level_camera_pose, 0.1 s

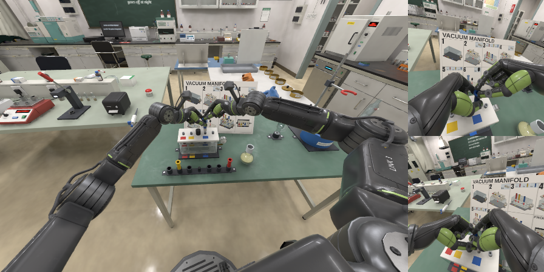R 9 343 508, -73 68 -2, -5 -2 100, 0, tips 17 39 124, 16 58 126, 6 43 74, -10 40 66, -21 39 60. L 1 374 504, 72 70 4, 6 0 -100, 1, tips 16 -37 124, 16 -62 126, 7 -45 65, -10 -42 57, -22 -41 52. Base. Head -19 42. Camera 549, 0 67 74, 100 0 0
R502586377427568498495498600000t500500500i500500500m500500500r500500500l500500500 L500594376572570504506500400001t500500500i500500500m500500500r500500500l500500500 B500500500 E500500

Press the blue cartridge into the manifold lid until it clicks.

R503591376429570496495500600000t495497500i498499499 L501594376571570504506500400000t498496498i501509498
